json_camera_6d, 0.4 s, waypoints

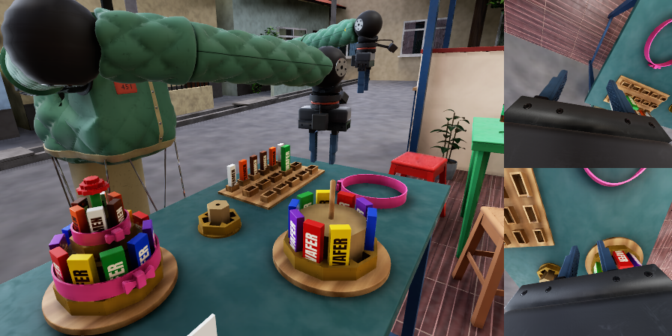R 172 -25 747, 4 94 34, 88 13 -46, 34. L 399 -286 1108, 4 94 34, -48 32 -82, 74. Base. Camera 391, -4 -94 -34
{"right": {"position": [0.172, -0.025, 0.747], "rotation": [0.472, -0.320, 0.821, 0.881, 0.126, -0.457], "gripper": 0.034}, "left": {"position": [0.399, -0.286, 1.108], "rotation": [0.877, 0.134, -0.461, -0.479, 0.317, -0.818], "gripper": 0.074}, "base": [0.000, 0.000, 0.000]}

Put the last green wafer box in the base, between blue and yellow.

{"right": {"position": [0.134, -0.081, 0.899], "rotation": [0.556, -0.304, 0.773, 0.830, 0.165, -0.533], "gripper": 0.034}, "left": {"position": [0.399, -0.286, 1.108], "rotation": [0.877, 0.134, -0.462, -0.479, 0.317, -0.818], "gripper": 0.074}, "base": [0.000, 0.000, 0.000]}
